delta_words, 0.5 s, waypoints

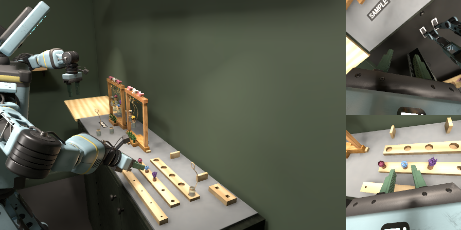R -138 530 957, 60 56 57, 69 0 -72, 38. L -573 366 1500, 0 100 -2, -35 -2 -94, 51. Base. Camera 602, 0 31 95, 100 -1 0

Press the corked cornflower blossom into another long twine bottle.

R right 17 down 14 away 15 tipaway 0 L right 0 B500500500
